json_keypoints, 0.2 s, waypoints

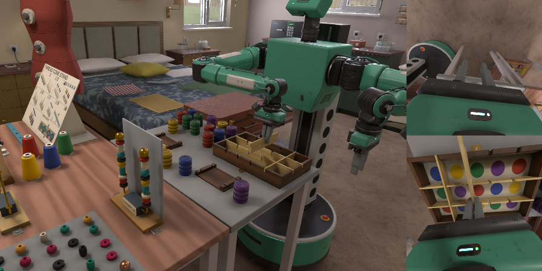R 445 134 107, 8 0 -100, 16 -99 1, 4. L 450 493 150, 0 0 -100, 100 6 0, 32. Base. Camera 1320 802 591, -58 -70 -41, -78 63 4
{"right": {"points": [434.9, 134.3, 226.4, 443.1, 146.0, 106.7, 446.9, 122.7, 107.0]}, "left": {"points": [449.6, 492.7, 269.9, 475.8, 494.3, 150.0, 423.9, 490.9, 149.9]}, "base": [0.0, 0.0, 0.000]}

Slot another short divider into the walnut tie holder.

{"right": {"points": [424.1, 152.1, 218.6, 434.3, 161.8, 99.0, 435.7, 141.9, 99.1]}, "left": {"points": [449.9, 492.4, 270.1, 476.1, 494.0, 150.2, 424.2, 490.6, 150.1]}, "base": [0.0, 0.2, 0.000]}
